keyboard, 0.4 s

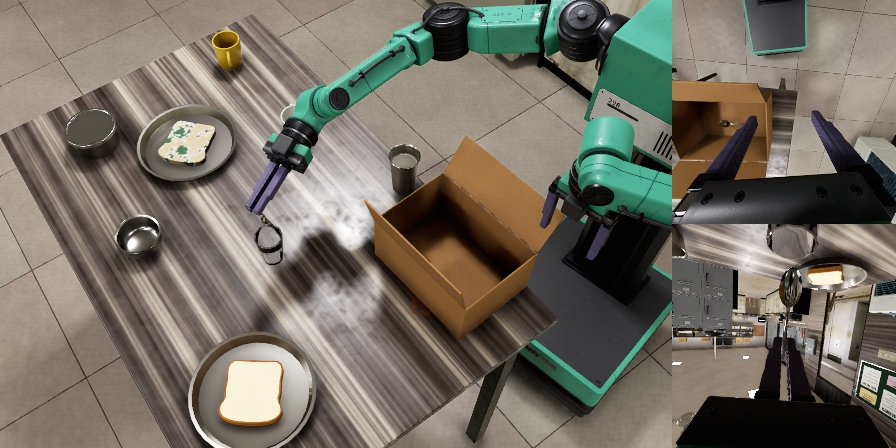R -200 993 716, -50 24 -83, 86 -1 -51, 7. L 335 967 615, 0 100 0, 71 0 -71, 80. Camera 1191, -4 83 56, 100 5 0

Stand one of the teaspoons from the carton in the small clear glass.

R> a4 f8 e2 x7
